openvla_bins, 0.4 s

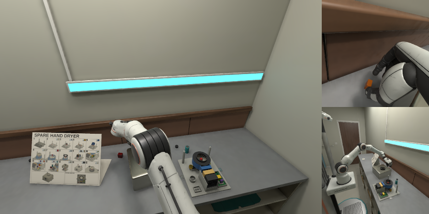R -201 265 1017, -14 79 59, 64 -39 66, 22, tips 21 36 177, 22 97 178, 9 62 105, -14 57 94, -30 55 85. Base. Camera 776, 0 -88 -47

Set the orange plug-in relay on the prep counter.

128 134 134 128 131 130 41 128 128 128 128 128 128 128 128 128 128 128 128 128 128 128 128 128 128
